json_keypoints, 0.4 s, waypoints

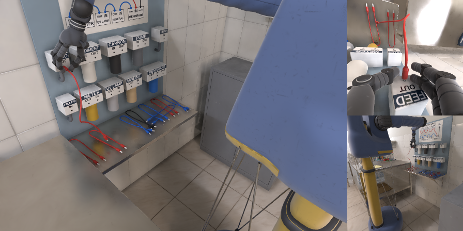R 877 351 1215, 20 36 -91, -16 93 33, 25, tips 0 -24 177, 15 23 178, -15 23 178. Base. Camera -124 678 1644, 58 -58 -57, -69 -73 4
{"arm": {"points": [853.0, 308.3, 1324.9, 880.1, 330.3, 1208.0, 873.1, 371.8, 1222.7], "thumb": [0.0, -24.4, 176.7], "index": [15.2, 22.8, 178.4], "middle": [-15.2, 22.6, 177.9]}, "base": [0.0, 0.0, 0.000]}

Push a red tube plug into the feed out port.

{"arm": {"points": [830.5, 308.3, 1321.1, 866.0, 330.9, 1206.7, 861.4, 371.7, 1221.6], "thumb": [0.0, -23.9, 176.9], "index": [15.2, 22.2, 178.1], "middle": [-15.2, 22.1, 177.9]}}
